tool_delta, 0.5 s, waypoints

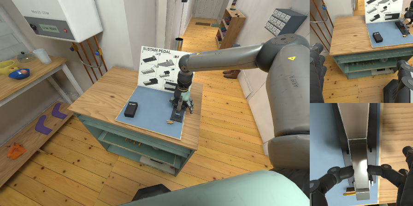R 161 571 478, 3 100 -3, 95 -4 -31, 20, tips 0 -21 129, 23 78 145, 0 16 130, -23 78 145. L -479 232 135, 36 50 79, 88 9 -46, 126, tips 0 76 145, 23 -74 147, 0 -74 147, -23 -74 147. Head -11 48. Camera 629, 0 75 67, 100 0 0

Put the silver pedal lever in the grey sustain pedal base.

R503500514500500500486t500516491i500500500m500473480r500500500 L500500500501500500500
